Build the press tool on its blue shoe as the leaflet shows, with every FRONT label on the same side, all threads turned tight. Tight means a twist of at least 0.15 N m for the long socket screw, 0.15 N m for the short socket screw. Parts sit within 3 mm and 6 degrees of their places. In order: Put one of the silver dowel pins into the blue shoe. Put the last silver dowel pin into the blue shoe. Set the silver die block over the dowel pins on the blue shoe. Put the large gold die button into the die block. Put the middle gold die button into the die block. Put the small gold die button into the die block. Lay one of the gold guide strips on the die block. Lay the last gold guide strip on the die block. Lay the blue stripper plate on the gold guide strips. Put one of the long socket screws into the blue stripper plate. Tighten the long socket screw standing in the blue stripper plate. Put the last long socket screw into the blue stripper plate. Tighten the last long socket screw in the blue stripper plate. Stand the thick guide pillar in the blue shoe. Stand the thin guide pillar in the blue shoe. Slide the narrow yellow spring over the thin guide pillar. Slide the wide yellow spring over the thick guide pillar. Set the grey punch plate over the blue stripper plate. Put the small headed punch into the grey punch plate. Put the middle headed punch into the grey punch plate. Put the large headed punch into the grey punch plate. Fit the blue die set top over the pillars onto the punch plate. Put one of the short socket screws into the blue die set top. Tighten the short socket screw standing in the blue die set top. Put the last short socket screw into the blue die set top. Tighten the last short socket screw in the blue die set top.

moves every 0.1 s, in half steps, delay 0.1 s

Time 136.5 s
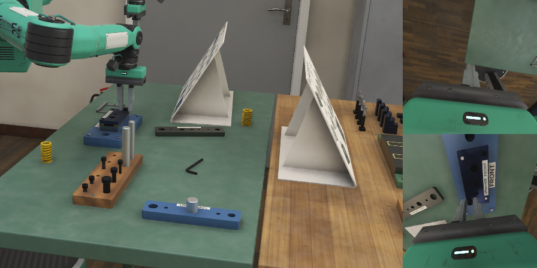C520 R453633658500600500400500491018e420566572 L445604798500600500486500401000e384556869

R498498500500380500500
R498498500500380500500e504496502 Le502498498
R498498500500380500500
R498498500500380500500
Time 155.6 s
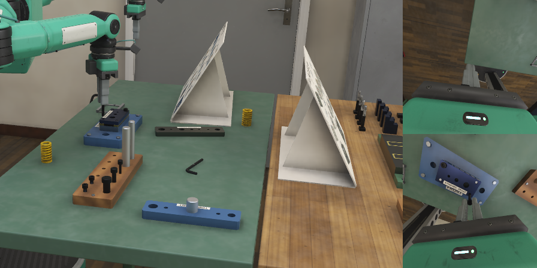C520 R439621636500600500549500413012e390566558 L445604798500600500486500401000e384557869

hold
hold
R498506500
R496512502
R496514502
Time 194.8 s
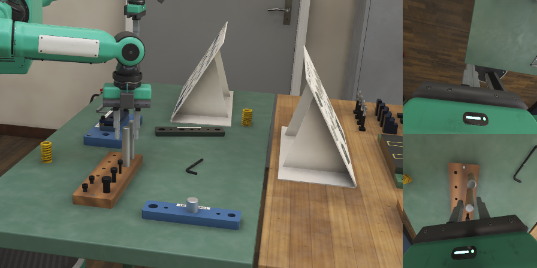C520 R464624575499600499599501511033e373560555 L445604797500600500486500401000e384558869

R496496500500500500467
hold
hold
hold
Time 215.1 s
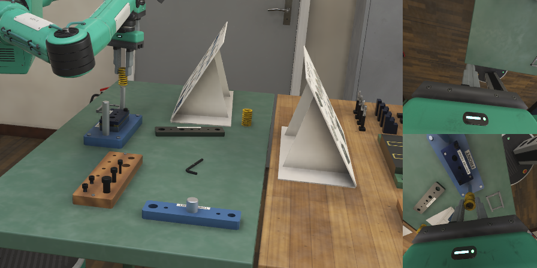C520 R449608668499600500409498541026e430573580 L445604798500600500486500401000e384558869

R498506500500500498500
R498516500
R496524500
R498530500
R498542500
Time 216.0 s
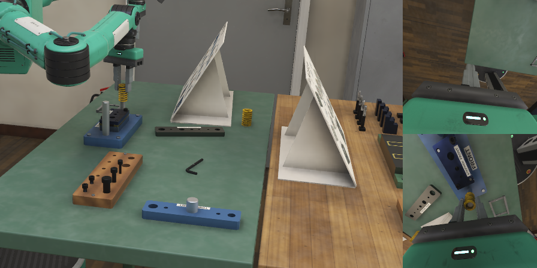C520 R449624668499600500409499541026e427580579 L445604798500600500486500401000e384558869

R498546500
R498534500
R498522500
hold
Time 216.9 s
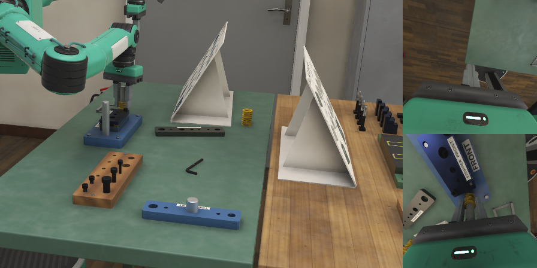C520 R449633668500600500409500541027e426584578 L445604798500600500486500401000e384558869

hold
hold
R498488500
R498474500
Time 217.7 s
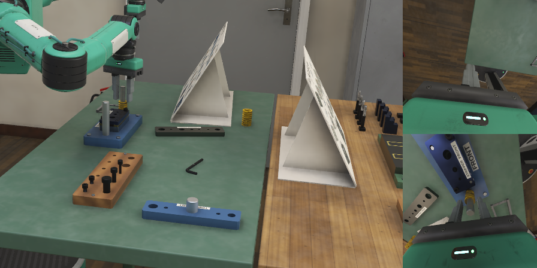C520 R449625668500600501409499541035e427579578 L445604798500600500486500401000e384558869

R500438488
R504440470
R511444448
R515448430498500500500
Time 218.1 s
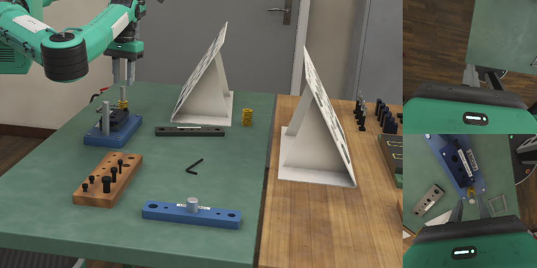C520 R450612664500600501409499541035e424574575 L445604798500600500486500401000e384558869

R517456428
R515464436
R510478454
R506498472
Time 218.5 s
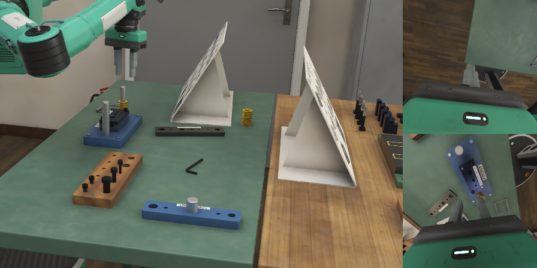C520 R454603650500600501409499541035e414571568 L445604798500600500486500401000e384558869

R502508486
hold
hold
hold
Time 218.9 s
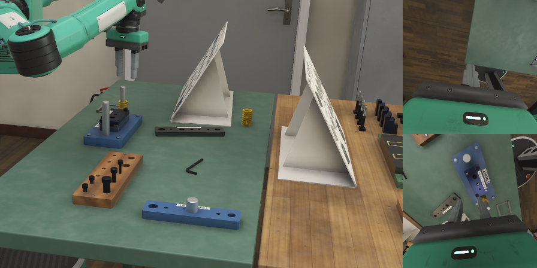C520 R455604647499600500409499541035e412571568 L445604798500600500486500401000e384558869

B501497503
B506490511
B513479523
B519469535
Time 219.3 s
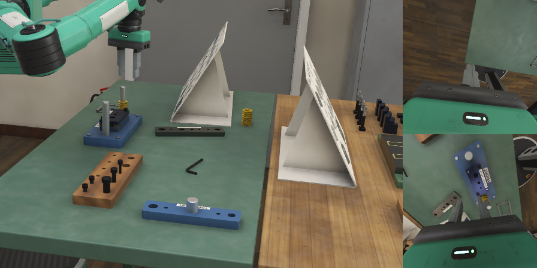C520 R459603648500600500407500538035e421571566 L444604798501600500490500401000e382558867

B525460545
B530453553
B533447559
B535445563
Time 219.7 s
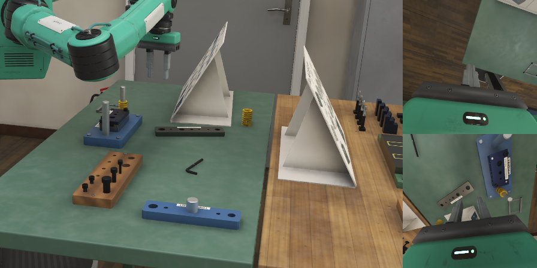C520 R484604650500600500403500523035e457571564 L447604796500600500505500400000e374558855

B535445563
B534448560
B531452555
B526458548
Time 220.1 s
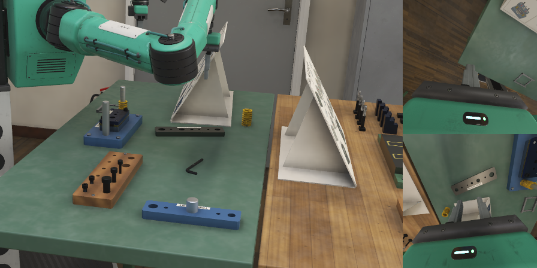C520 R512604658499600500400499506035e500571569 L449604795500600500522500402000e367558841

B520466538
B514477526
B508488514
hold
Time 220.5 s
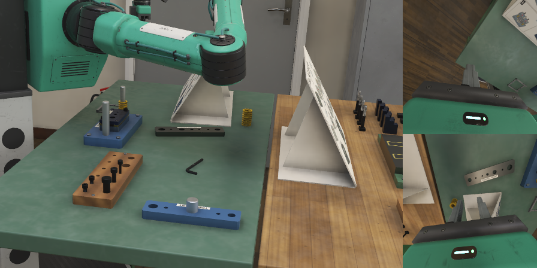C520 R524604663499600500400499497035e520571574 L450604795500600500530500405000e364558834

hold
hold
hold
hold
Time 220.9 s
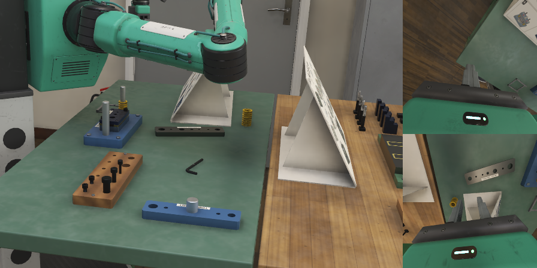C520 R523604664500600500400500497035e520571574 L449604795500600500530500405000e364558834

hold
hold
R500496498500500500509
R514492494500496500500
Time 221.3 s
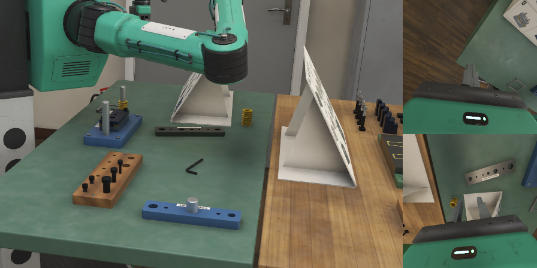C520 R524604664499600500400499497039e520571574 L450604795500600500530500405000e364558834

R530488490500492500500
R554480485500488500500
R572470483500482500500
R580460497500476498500
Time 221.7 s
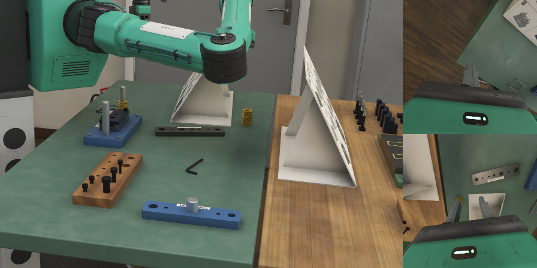C520 R535600661499600500401499488044e519570573 L450604795500600500530500405000e364558834

R576456521500472498500
R551456555500472498500e543486566
R523464580500476498500e545466578 Le502498500
R503494588500478498500e537468572
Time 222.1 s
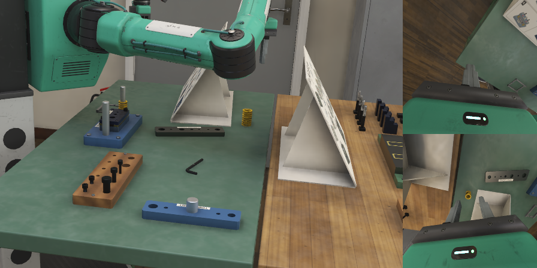C520 R546592671499600500405499470044e527567585 L450604795500600500530500405000e364557834

R495530578500482498500e529492562
R493568548500490500500e516516532
R496592520502496500500
R498602502
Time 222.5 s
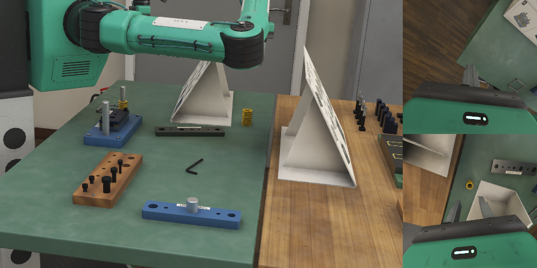C520 R546604682499600500408499461044e530568593 L450604796500600500530500405000e364557834

R498598498
R498584498
R498570500
R498550500
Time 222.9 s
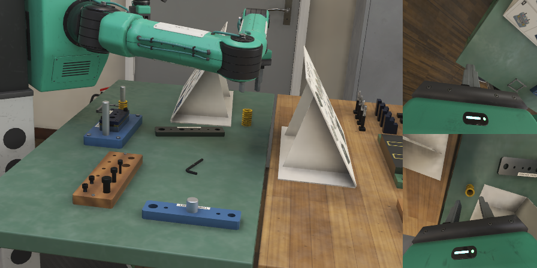C520 R546623682500600500408500461044e529575591 L450604795500600500530500405000e364557834

R498532498
R498514498
hold
R498498500
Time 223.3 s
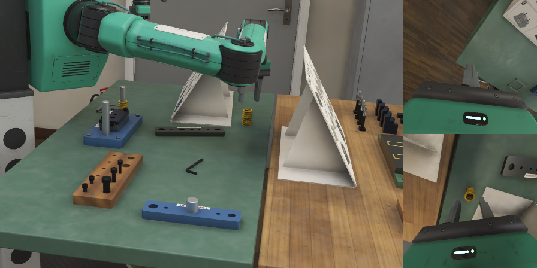C520 R546628682500600500408500461044e529576591 L450604795500600500530500405000e364557834

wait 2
R498510500
R498524500
R498532500
R498532500
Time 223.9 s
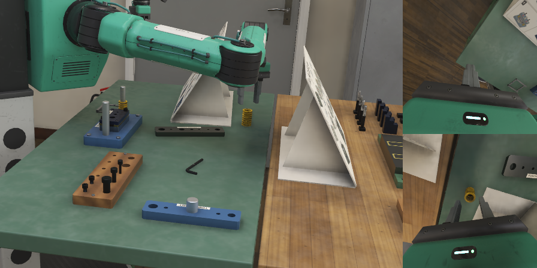C520 R546631682500600500408500461044e529578591 L450604795500600500530500405000e364557834

R498532500
R498528500
R496524498
R498518498
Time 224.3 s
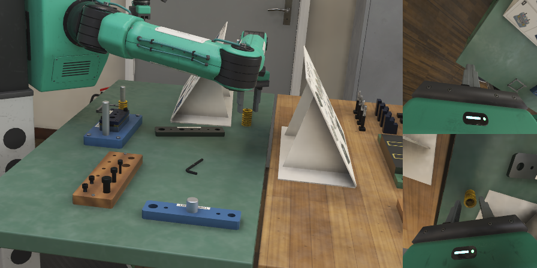C520 R546638682500600500408500461044e529580591 L450604795500600500530500405000e364557834

R498510500
R498502500
hold
R498498498500502500460
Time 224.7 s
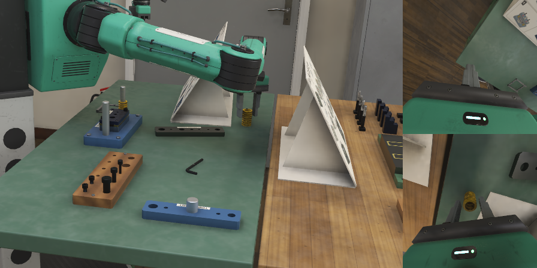C520 R546640682500600500408500461044e528581591 L450604795500600500530500405000e364557834

R498498498500502500460
R498498500500500500469
hold
hold
hold
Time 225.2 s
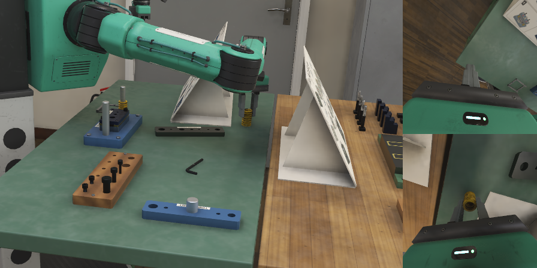C520 R546640682500600500408500462029e529581591 L450604795500600500530500405000e364557834

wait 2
R500484496
R500468490
R500450474
R500438460e488470470
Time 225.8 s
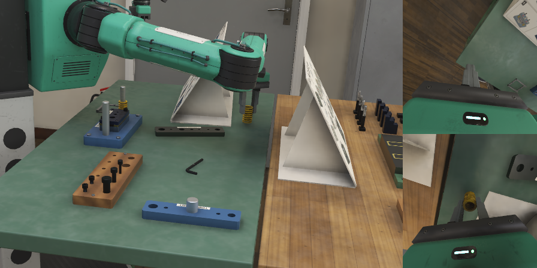C520 R546635680500600500408500461029e528579589 L450604795500600500530500405000e364557834

R502430454
R502426456
R502420458
R502418462
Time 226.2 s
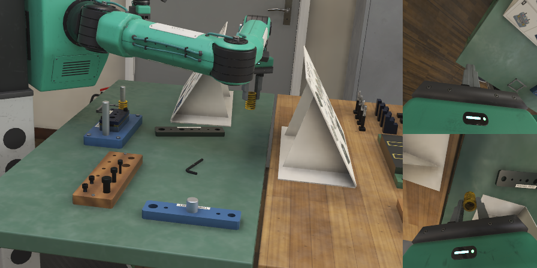C520 R547619671500600501408500462029e524572581 L450604795500600500530500405000e364557834

R500426468
R500440474
R500456480498500500500
R500470488
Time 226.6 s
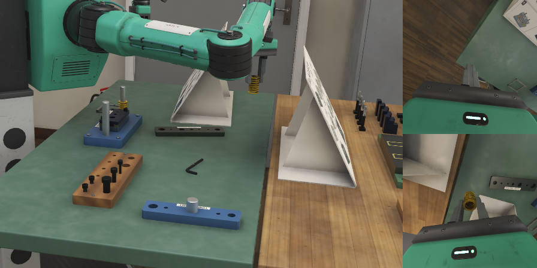C520 R547606665500600500408500462029e522569577 L450604795500600500530500405000e364557834

R498484494
hold
hold
hold
B498500497
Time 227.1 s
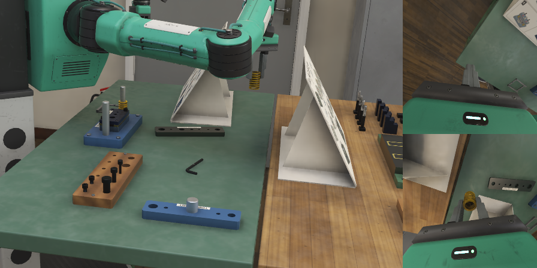C520 R548604664500600500408500462029e522568577 L450604795500600500530500405000e364557834

B494501488
B487503474
B479505460
R494494496 B473506448
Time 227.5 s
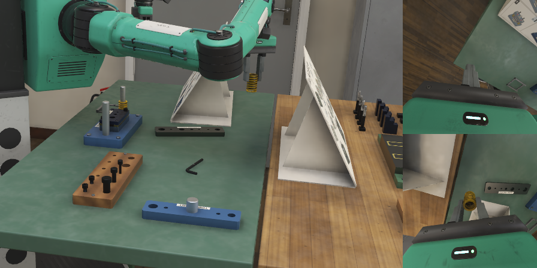C520 R542605651499600500405499468029e510568566 L454604789500600500523500403000e371557833

B468508438
B465509431
B462510426
B461510424
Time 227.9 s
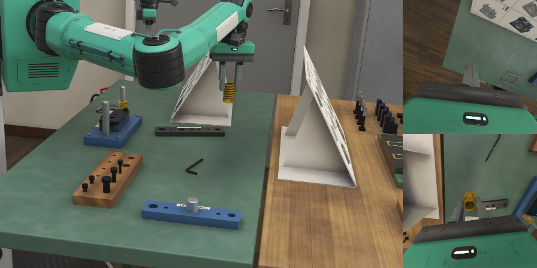C520 R520604616500600500401500487029e473568539 L461604769500600500504500400000e388557829

B462510425
B464509429
R500498502 B467508435
B471507444
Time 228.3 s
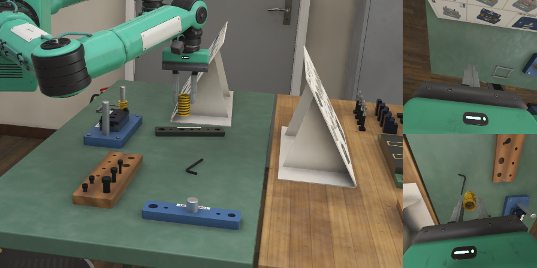C520 R490604585500600500400500508029e428568520 L464604746500600500483500401000e406557820

B478505456
B484503469
B491502482
hold
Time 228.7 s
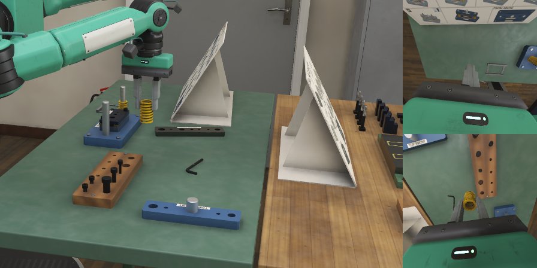C520 R474604573500600500402500518029e406568514 L464604736500600500473500404000e414557815

hold
hold
hold
hold
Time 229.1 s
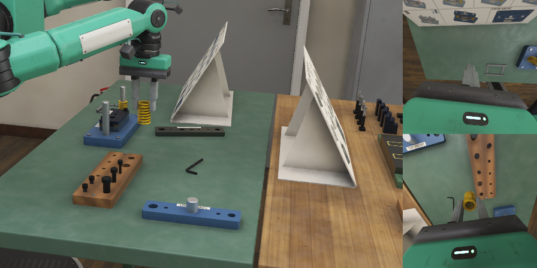C520 R474605573499600500402500518029e405568514 L464604736500600500473500404000e414557815

R496478502
R494460508
R480454534
R463462562
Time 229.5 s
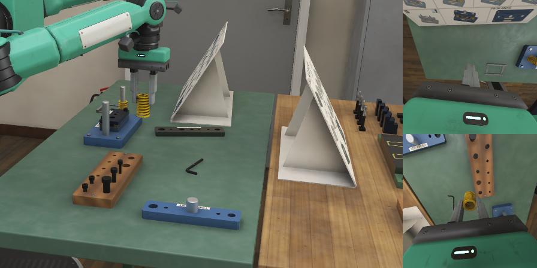C520 R473598575500600500402500518029e407567514 L464604736500600500473500404000e414557815

R451478583500498500500
R445496593
R441504597
R441506597500498500500e552492533
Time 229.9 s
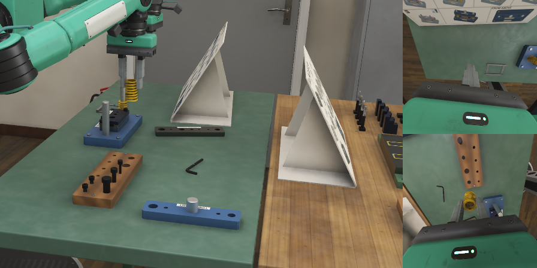C520 R462596594500600500402500518029e415567519 L464604736500600500473500404000e414557815

R441506597
R443506599502498502500
R443506599
R445510593502498500500
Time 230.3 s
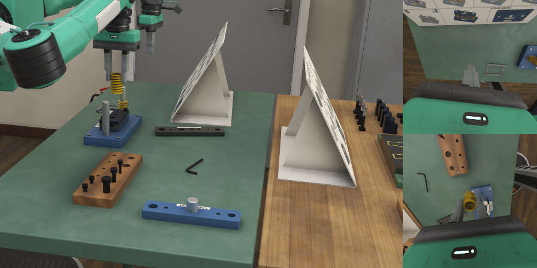C520 R450598615499600500401499516029e429565528 L464604736500600500473500404000e414557815

R455524574
R469540550
R484542526
R492534508
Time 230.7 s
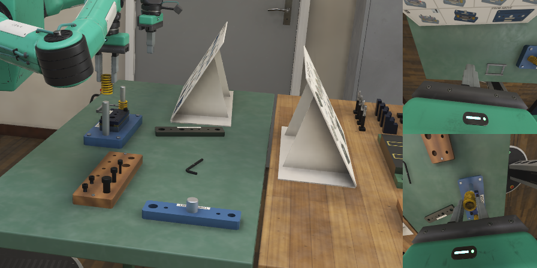C520 R443605627499600500401499516029e437568536 L464604736500600500473500404000e414557815

R496518500
hold
hold
hold
hold
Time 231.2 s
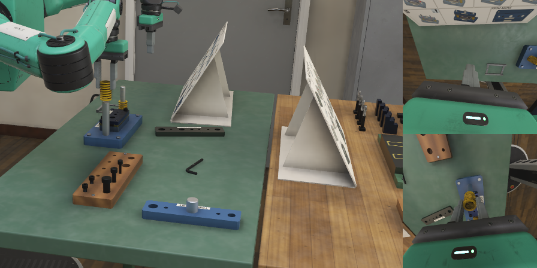C520 R443607627500600501401499516029e437570536 L464604736500600500473500404000e413557815

R498506500
R496516498
R496524498e496506498
R496528498
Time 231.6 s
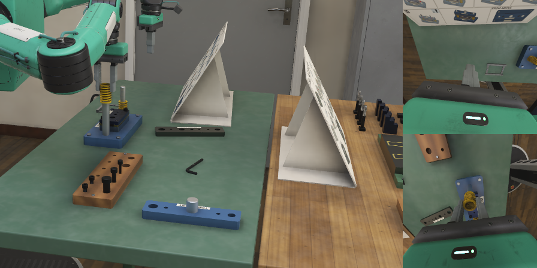C520 R443611627499600500401499516029e436571535 L464604736500600500473500404000e413557815

R498540500
R498554500
R498562500
R498560500
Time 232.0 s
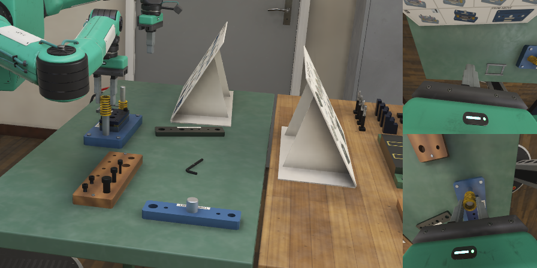C520 R443622627499600501401499516029e435576535 L464604736500600500473500404000e413557815

R498556498
R498548500
R498534500
R498520500
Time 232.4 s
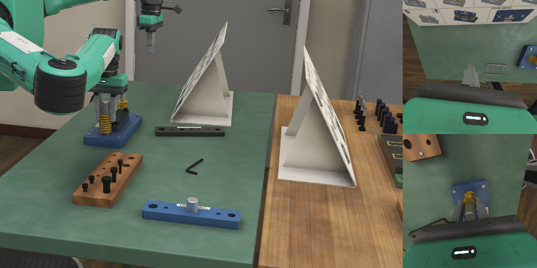C520 R443632627499600501401499515029e434582535 L464604736500600500473500404000e413557815

R498510498
hold
hold
hold
R498504498498500500510
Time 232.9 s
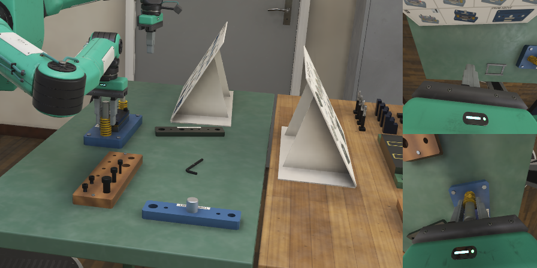C520 R443633627500600501401500515029e434583534 L464604736500600500473500404000e413557815

hold
R498502500
hold
R498486500
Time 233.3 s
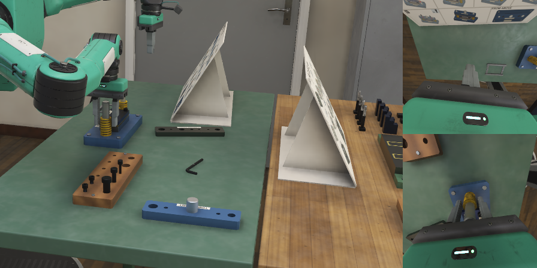C520 R443634627500600500401500515039e434583535 L464604736500600500473500404000e414557815

R498470500
R498452500
R498438500
R496432498e508462502
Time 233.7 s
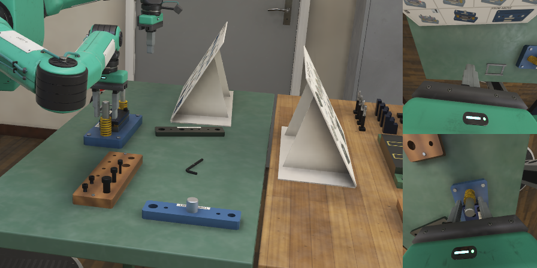C520 R443625627500600500401500516039e435579535 L464604736500600500473500404000e413557815

R498430500e508458500
R516438508500510500500
R546448522500530500500
R576474537500548500526
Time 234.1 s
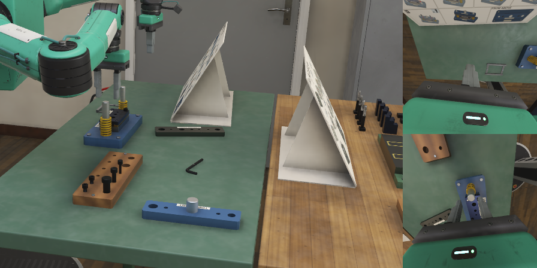C520 R447612629500600500403500525039e439571538 L464604736500600500473500404000e413557815

R598508547500562500500
R607530553500570500500
R609538553500572500500
R609538553500570498500
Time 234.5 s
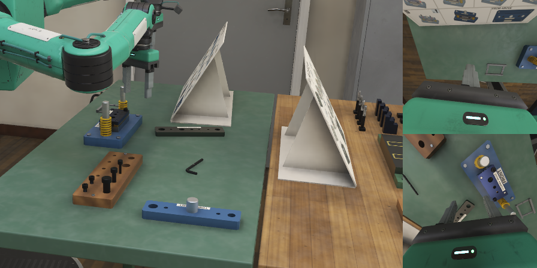C520 R470616639498600500426499567065e448574551 L464604736500600500473500404000e414557815

R611538553500570498500e541510570
R609540553500570496500e539514576
R605542549500568496500e535520578
R586550541500556498500e525526566
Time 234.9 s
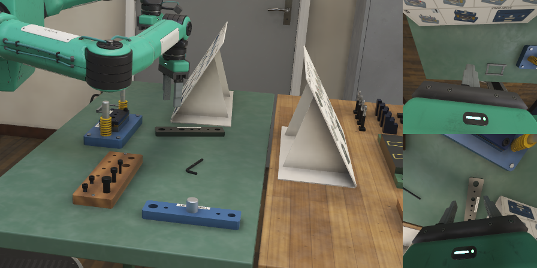C520 R493625651499600500468500595065e456577566 L464604736500600500473500404000e413557815

R558562527500538498500e514530544
R528562512500520496500
R510548502
R500530498502502498500
